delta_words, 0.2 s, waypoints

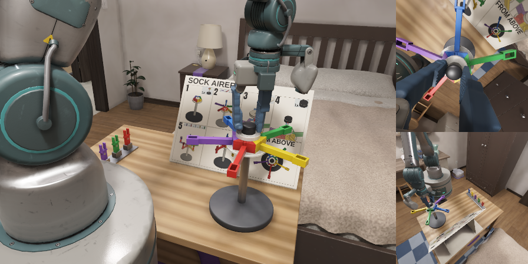R 140 291 628, -1 100 1, 100 1 7, 33. Camera 543, 1 44 90, 100 -1 0

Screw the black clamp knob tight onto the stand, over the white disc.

R down 2 cw 2 close 6
